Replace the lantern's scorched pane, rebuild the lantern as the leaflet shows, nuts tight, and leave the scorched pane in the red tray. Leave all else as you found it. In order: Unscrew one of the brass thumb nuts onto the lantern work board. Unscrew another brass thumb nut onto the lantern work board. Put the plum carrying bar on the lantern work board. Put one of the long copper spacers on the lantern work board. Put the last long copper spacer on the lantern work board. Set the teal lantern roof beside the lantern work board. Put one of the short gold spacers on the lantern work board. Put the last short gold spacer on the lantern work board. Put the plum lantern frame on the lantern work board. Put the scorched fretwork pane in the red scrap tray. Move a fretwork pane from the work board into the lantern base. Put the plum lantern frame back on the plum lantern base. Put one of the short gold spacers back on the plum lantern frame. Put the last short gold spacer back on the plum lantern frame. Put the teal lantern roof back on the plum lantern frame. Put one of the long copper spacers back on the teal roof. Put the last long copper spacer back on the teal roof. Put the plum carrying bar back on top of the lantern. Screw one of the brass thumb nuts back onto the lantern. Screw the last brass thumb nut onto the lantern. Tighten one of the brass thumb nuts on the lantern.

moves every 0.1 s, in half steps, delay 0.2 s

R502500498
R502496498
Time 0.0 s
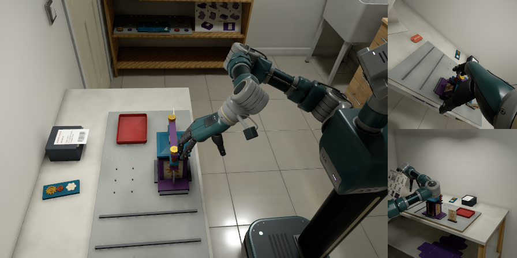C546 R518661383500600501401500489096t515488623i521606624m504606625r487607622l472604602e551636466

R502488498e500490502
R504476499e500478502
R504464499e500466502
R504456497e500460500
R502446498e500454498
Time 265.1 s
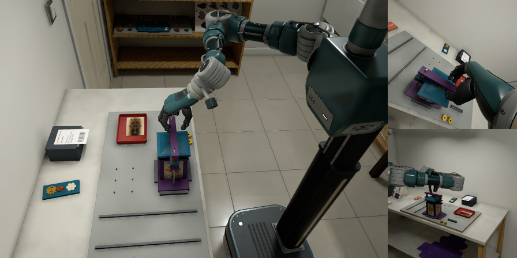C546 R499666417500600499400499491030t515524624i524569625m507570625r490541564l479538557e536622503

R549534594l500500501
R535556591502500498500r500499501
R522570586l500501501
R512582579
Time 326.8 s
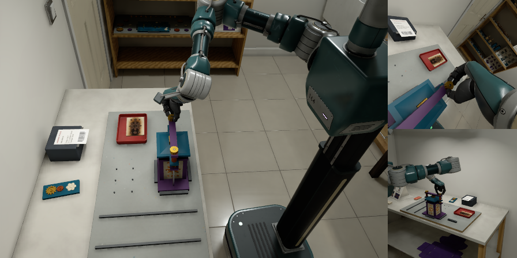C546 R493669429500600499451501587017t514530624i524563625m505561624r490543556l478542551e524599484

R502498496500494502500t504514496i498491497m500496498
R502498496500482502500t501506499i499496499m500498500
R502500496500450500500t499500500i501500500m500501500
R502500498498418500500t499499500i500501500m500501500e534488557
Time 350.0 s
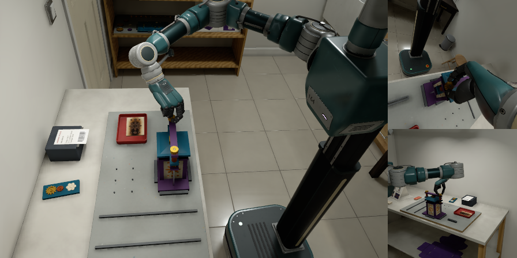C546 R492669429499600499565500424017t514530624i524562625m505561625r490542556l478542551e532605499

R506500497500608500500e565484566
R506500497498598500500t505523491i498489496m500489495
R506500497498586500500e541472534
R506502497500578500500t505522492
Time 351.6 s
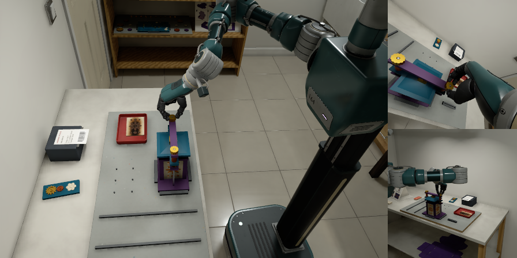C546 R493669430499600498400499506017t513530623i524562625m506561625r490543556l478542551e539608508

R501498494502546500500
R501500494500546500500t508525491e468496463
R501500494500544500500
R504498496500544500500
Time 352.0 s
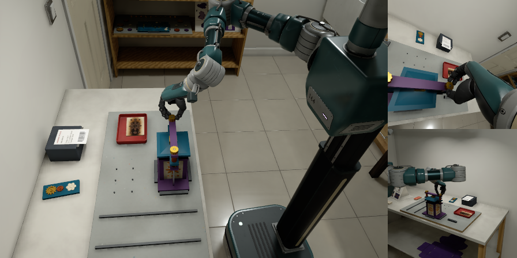C546 R493669430499600499407499537017t514530624i523562625m506561625r490543556l478542551e533608501

R504500496500536500500e479502472
R502500496502524500500
R502498496502516500500
R501498494500516500500
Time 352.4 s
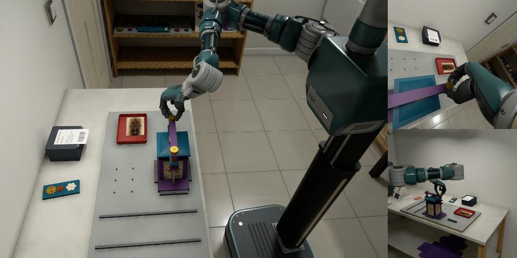C546 R493669430499600499419500558017t514530624i523562625m506561625r490543556l478542551e529607495

R502500496500516500500
R502500496500516500500
R502500496500516500500
R502500496500514500500
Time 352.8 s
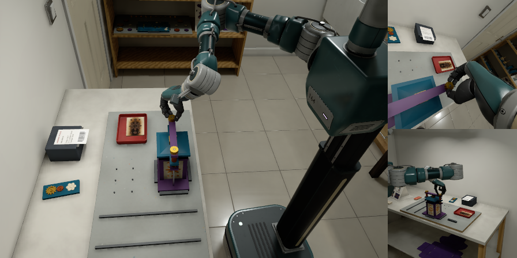C546 R493669430499600499425500567017t514530623i523562625m506561625r490543556l478542551e528608493

R504498496500514500500e491496489
R502498496500516500500
R502500496500516500500t510525491m499487494
R502500496500516500500
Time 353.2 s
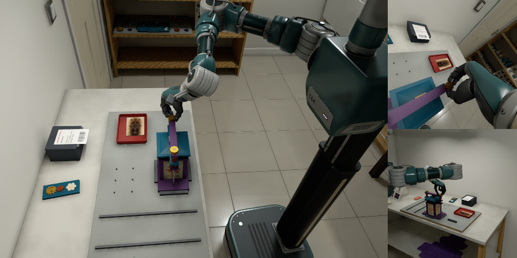C546 R493669429499600499433500574017t513530623i523562625m506561625r490543556l478542551e526608491

R502500496500526500500
R502500496500536500500
R502500496502528500500
R502498496502514500500
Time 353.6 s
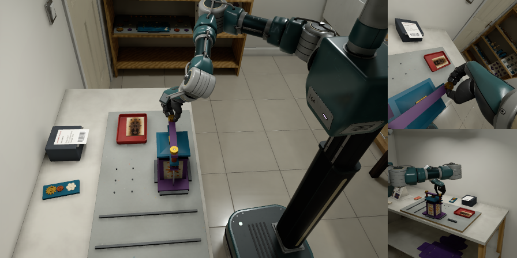C546 R493669429499600498446501584017t514530623i524562625m505561625r490543556l478542551e525609487

hold
R502500498500498500500
hold
hold
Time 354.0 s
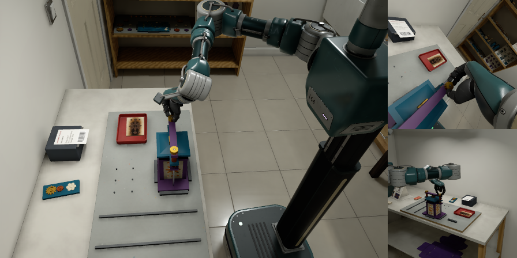C546 R493669429499600499450500587017t514530623i524563625m505561625r490543556l478542551e524610486

R502498498
hold
Rt507516496i499492498m500493497
Rt501503500i500499500m500499500
Rt500499500i500501500m500501500
Rt500499500i499502500m500501500
Rt501498499i499502499m500501499
Ri500502500m500501500
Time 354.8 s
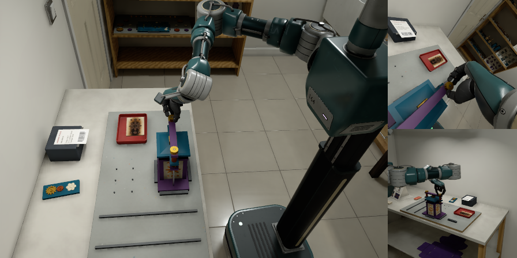C546 R493669429499600499450500586021t513528624i524564625m505563625r490543556l478542551e524609486

Rm500501500
Rm500501500
R504496498t501497501i500503500m500505500r500499502l500499501
R504484498m501505500r500498506l501498505e500486502
R504474498500494500500r500499504l500499504
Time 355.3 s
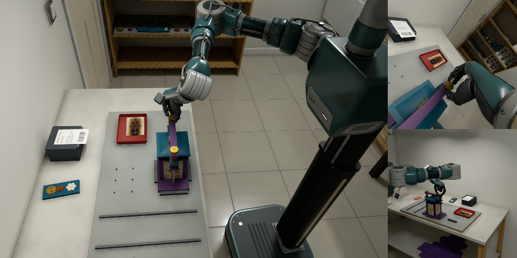C546 R493669429499600499450500587025t514526623i524567625m505565625r490542556l478542551e524610486

R503468492500480500500i500501500m501502500r500499503l501498504
R503472486500464500500r500499505l501499504e510472517
R502476480500446502500l501499504
R504484478502434500500r500500504
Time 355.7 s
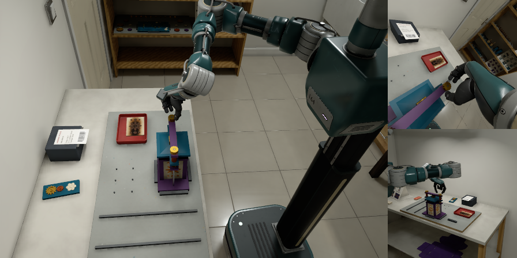C546 R493664428499600499439500579031t514524624i524569625m506569625r490540562l479539556e525605488

R506486475502430500500
R504492476500430500500l500500501e524490540
R504494476500430500500e526490542
R504496476500430500500e528492541
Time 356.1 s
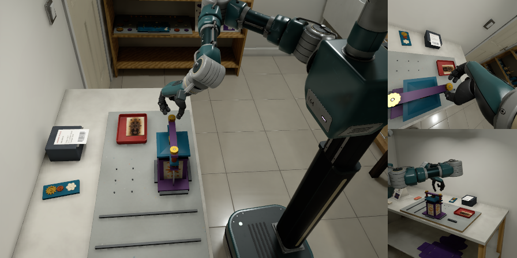C546 R494661424499600500410499543031t514524624i524569625m506569625r490540566l479539559e529602494

R503498474500430500500
R503496474500430500500
R504496476500430500500
R506498475500428500500
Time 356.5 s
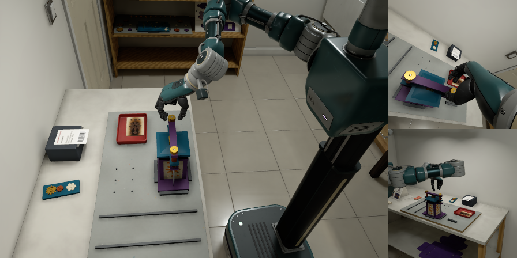C546 R494661419499600501400499495031t514524624i524569625m506569625r490540566l478539560e534601501

R504498476498428500500e525500528
R503500474498430500500e518494518
R503500474498430500500
R503500474500430500500
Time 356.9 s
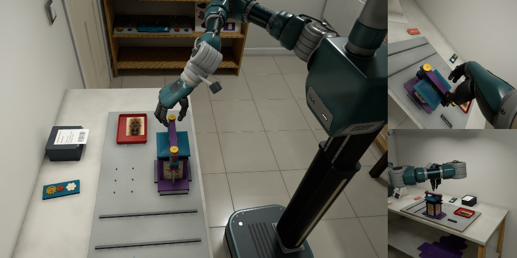C546 R494660414499600501415499448031t514524624i524569625m506569625r490540566l478539560e538601506

R504500476500430500500
R504500476500430500500
R505502473500428498500
R505500473500428500500
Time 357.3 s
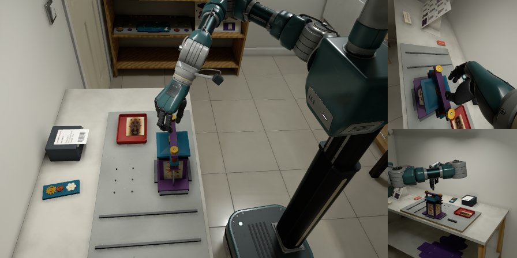C546 R494660409498600500449499414031t514524624i524569625m506569625r490540566l478539560e537601506

R503502474500428500500
R504502476500428500500
R506502475500428500500e468520457
R506502475500430500500
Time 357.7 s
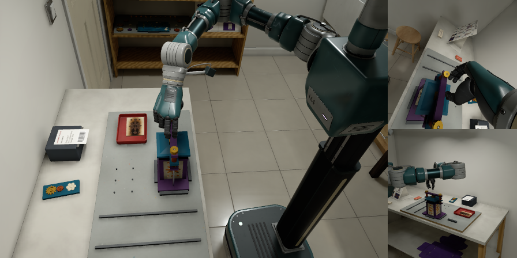C546 R495661404498600500497500400031t514524624i524569625m506569625r490540566l478539560e532605499

R505504473500430500500
R505506473500428500500
R503504474500428500500
R504506476500430502500e467510427
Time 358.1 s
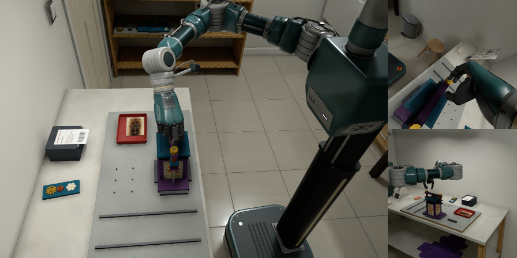C546 R495662399498600499544500410031t514524624i524569625m506569625r490540566l478539560e525609488

R504508476500430502500e468506421
R504510478502434502500e475506424
R504512482502448500500e480508434
R503512488502464500500e487506453
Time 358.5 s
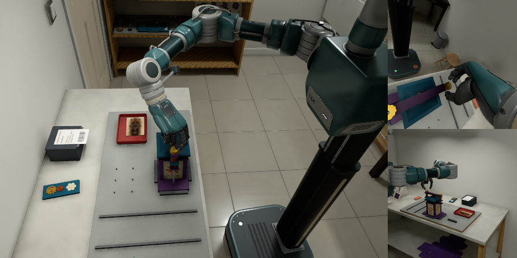C546 R496664395498600499581501442031t514524624i524569625m506570625r490540566l478539560e519611473

R503510494500482500500e494506475
R504506498
R502504500
hold
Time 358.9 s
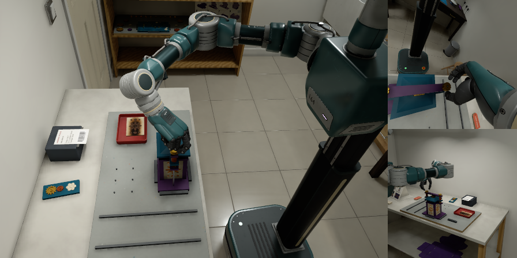C546 R496666393498600499590501456031t514524624i524569625m506569625r490540566l478539560e518612467

hold
R504500498
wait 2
R504510498
R504518498502500498500t501503500i500497500m500498500
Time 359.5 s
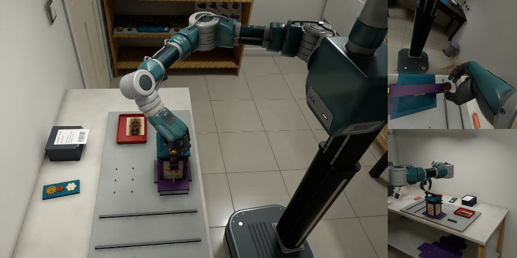C546 R496666393498600499590501456031t514524624i524569625m506569625r490540566l478539560e518612467

R504518498t501505500i500495500m500495500
R502508498
Rt500504500i500495500m500495500
Rt500499500i500498500m500498500
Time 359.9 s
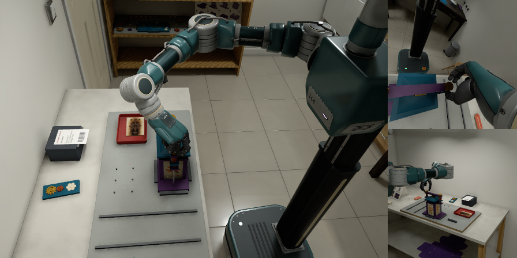C546 R496669393499600499590501456024t515527624i524566625m506566625r490540566l478539560e518614467

Rt501510497i499495498m500496498r500500499l500501499
Rt502519494i498492497m500493496r500500497l501500497
Rt502523492i498490497m500491496l501501497
Rr500500497
Rt502522492i499488496m500490496r500500497l501501498
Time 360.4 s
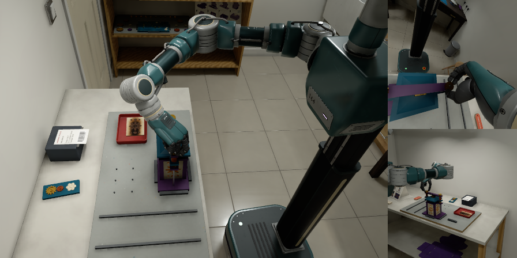C546 R496669393499600499590501456018t515530624i523563625m506563624r490540564l479539558e518614467

R504498500500506502500t502523492l500500498
R504500500500516502500t502524492i498487496m499489496r500500497l500500498
R502500500500540500500i497488496l500500498
R502500500500572500500r500501497l500501498e518496563
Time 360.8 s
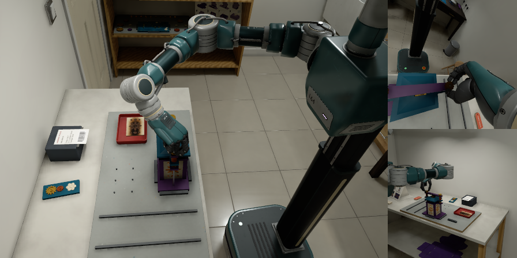C546 R496669393498600500587501451017t515530624i524562625m506563624r490540560l479540555e518614468

R502500500498596500500t504526490m500489495l500501498
R502500500498604502500t505527489i498486495m500488494r500501498l500501498e532486585
R502502498498594500500t506529488i498485495m500486494r500501498
R502500498498570500500l500501499e523480548
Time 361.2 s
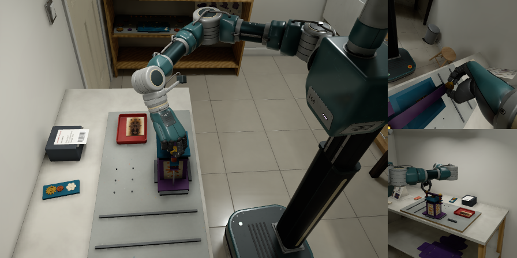C546 R496669394498600500546501411017t513531623i524562625m506563625r490541558l478541552e523612483

R502500498498552500500r500501499
R502502498500544500500
R504502498500544500500t507527489i497486495m499487494r500501499
R502502498500544500500t507526490i497487495
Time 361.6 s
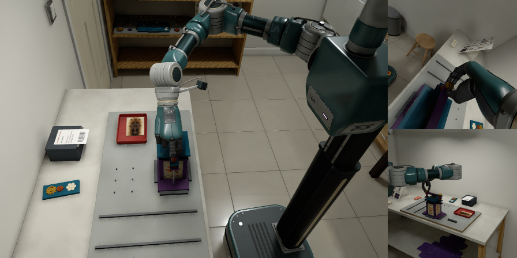C546 R496669394499600499509499400016t513531624i524562625m507563625r490542556l478542551e526609489

R502502498500544502500t507525491i497488496m499488495e507474511
R502502498500542502500t507524491
R502502498500542500500
R502502500500544500500
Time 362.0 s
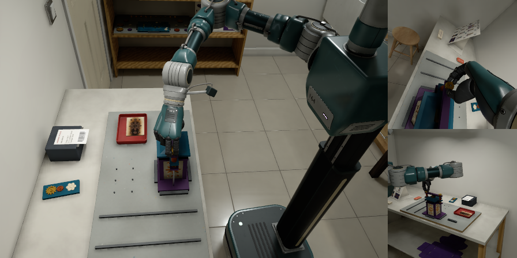C546 R496669394498600499479499402017t514531624i524562625m506563624r490543556l478542551e527605492

R502502500502546500500m499489496e500486498
R502502498502544500500
R502500498500538500500
R500500498500528502500
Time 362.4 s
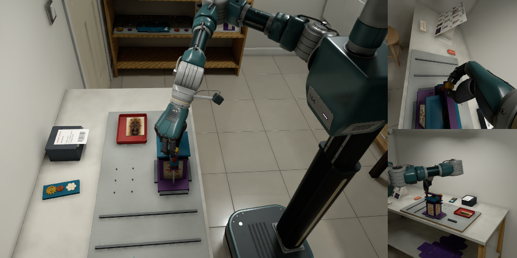C546 R496669394499600499449499414017t513531624i524562625m505563625r490543556l478542551e528601492

R500502500502520502500
R500502498502516500500
R500502500500516500500
R500500500500516500500t509523492
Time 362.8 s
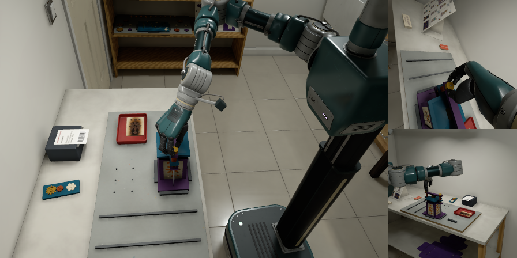C546 R496669393498600499436498423017t513531624i524562625m505563625r490543556l478542551e527602492

R500502500500516500500
R502502500502516500500
R504500498500496500500
hold
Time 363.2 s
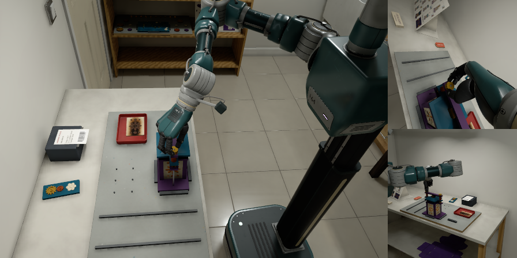C546 R496669393499600499428498430017t513531624i524562625m505563625r490543556l478542551e527603491

R502498500
hold
hold
Rt505513496i499494498m500494498
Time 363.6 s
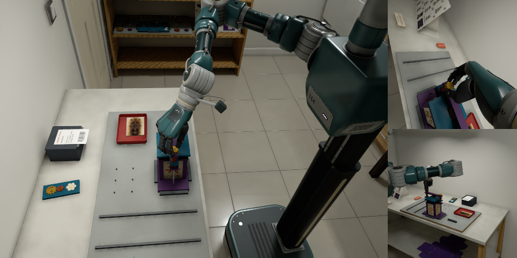C546 R496669394499600498432498427017t514530624i523562625m505563625r490543556l478542551e527603492

Rt500501500i500499500m500499500
R502500498t500499500i500501500m500501500
Rt500499500i500501500m500501500
Rt501498500i500502500m500502500
Rt501498500i500503500m500503500
Rt501498500
Rr500500501l500500501
R504494498t501496500i500505500m500504500r500499503l501498503
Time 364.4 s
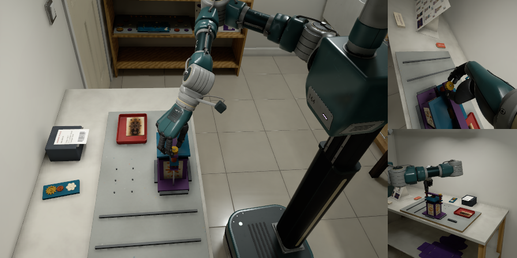C546 R496669394499600498431498427025t514526624i524566626m505567625r490543556l478542551e527603492

R504482498t501491500i500510500m501510500r500497505l501497504
R506466499500502500500t501486500i500515500m501514500r500498506l500499504
R514452503500510500500t500483500i500517500m501517500l500499503
R527446507500520500500t500486500i500513500m500513500
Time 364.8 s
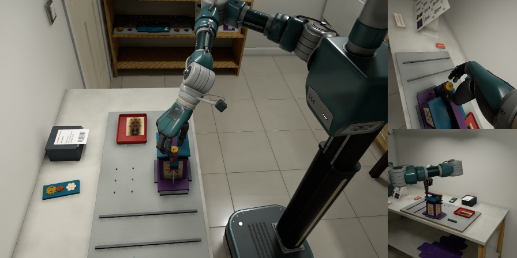C546 R496666394499600498431498427043t515518624i524576626m506576625r490540561l478539555e528601492

R537448510500528500500m500508500r500500502l500500502e509468509
R541454512502532500500r500500502l501500502e507468505
R544458514502534500500r500500502
R544464514502534500500r500500502l501500502
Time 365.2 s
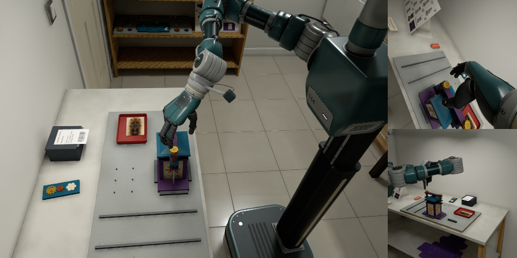C546 R502656396498600498420498441069t515504624i524589626m506589625r490540564l478539558e529596493

R544468514500534500500
R545472512500534500500l500500501
R545476512502534498500
R543478512502534498500
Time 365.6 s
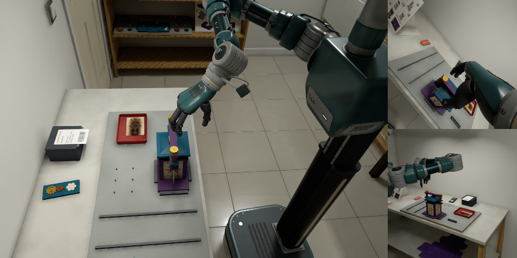C546 R511649399498600498408498462070t515504624i524589626m506589625r490540566l479539560e529592492

R543482512502534500500
R541488512502532500500
R533498509502524500500
R520504504502516500500e493490487
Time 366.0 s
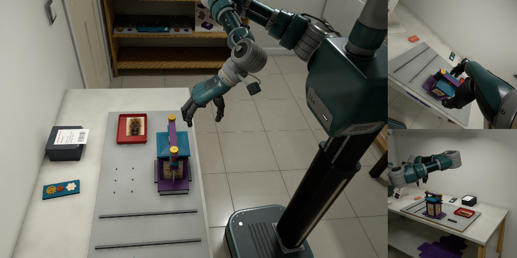C546 R519646402499600499401498484070t515504624i524589626m506589625r490540566l479539560e527588487

R512506501
hold
hold
hold
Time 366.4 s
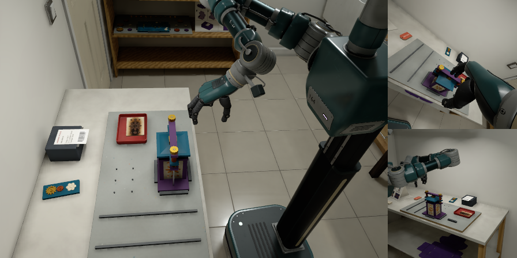C546 R522646403499600500400499491070t515504624i524589626m506589625r490540566l479539560e526587485

hold
hold
hold
hold
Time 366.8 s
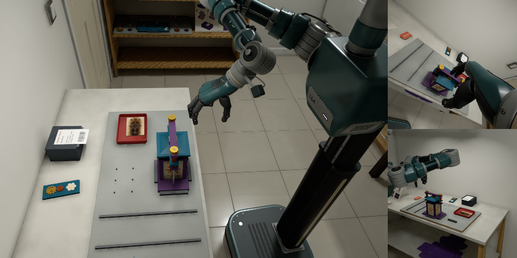C546 R522647403499600500400499491070t515504624i524589626m506589625r490540566l479539560e526587485

hold
hold
hold
hold
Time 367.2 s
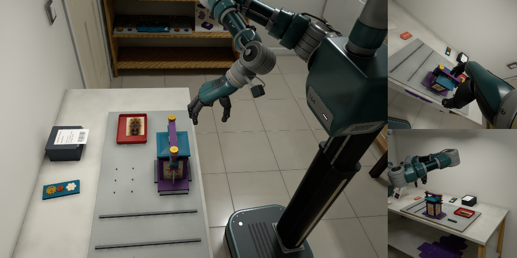C546 R522647403499600500400499491070t515504624i524589626m506589625r490540566l479539560e526587485

done
